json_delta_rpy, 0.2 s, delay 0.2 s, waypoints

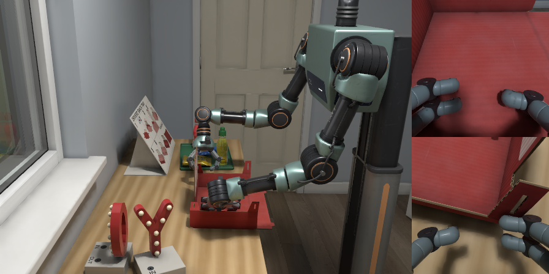R 489 -211 817, -4 47 -88, 96 26 10, 43, tips 0 -31 129, 12 27 129, -12 30 130. L 426 -9 763, -6 -76 -64, -99 10 -2, 43, tips 0 31 129, 12 -30 130, -12 -27 129. Base. Camera 478 1304 1485, 0 -95 -32, -100 -1 1

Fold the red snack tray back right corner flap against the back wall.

{"right": {"position": {"x": 1.9, "y": 10.0, "z": -4.0}, "rotation": {"roll": -8.1, "pitch": -12.4, "yaw": -5.2}, "thumb": {"thumb_x": 0.0, "thumb_y": 0.1, "thumb_z": 0.0}, "index": {"index_x": 0.0, "index_y": 3.4, "index_z": 2.1}, "middle": {"middle_x": 0.0, "middle_y": -0.2, "middle_z": 0.0}}, "left": {"position": {"x": -1.8, "y": 0.8, "z": -12.4}, "rotation": {"roll": -0.3, "pitch": 1.6, "yaw": -0.1}, "grip": 0.44, "thumb": {"thumb_x": 0.0, "thumb_y": -0.1, "thumb_z": -0.1}, "index": {"index_x": 0.0, "index_y": 0.6, "index_z": 0.7}, "middle": {"middle_x": 0.0, "middle_y": -24.1, "middle_z": 8.0}}, "base": {"forward": 0.4, "left": -0.4, "turn_left": 0.0}}
